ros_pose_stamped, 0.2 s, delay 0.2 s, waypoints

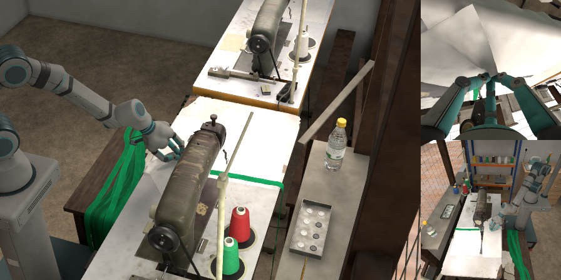R 407 -445 42, 33 -46 -83, 87 -19 45, 0, tips 0 -10 180, 8 6 180, -8 4 180. Camera -1024 -1015 1454, 72 22 -66, 31 -95 1
pose: {position: {x: 0.4068, y: -0.4448, z: 0.0424}, orientation: {x: 0.771, y: 0.565, z: -0.003, w: 0.293}}
gripper: {position: 0.0000}
thumb: {thumb_x: 0.0000, thumb_y: -0.0097, thumb_z: 0.1797}
index: {index_x: 0.0081, index_y: 0.0062, index_z: 0.1802}
middle: {middle_x: -0.0080, middle_y: 0.0041, middle_z: 0.1803}

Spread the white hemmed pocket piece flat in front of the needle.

gripper: {position: 0.0219}
thumb: {thumb_x: 0.0000, thumb_y: -0.0228, thumb_z: 0.1796}
index: {index_x: 0.0197, index_y: 0.0111, index_z: 0.1786}
middle: {middle_x: -0.0196, middle_y: 0.0112, middle_z: 0.1787}
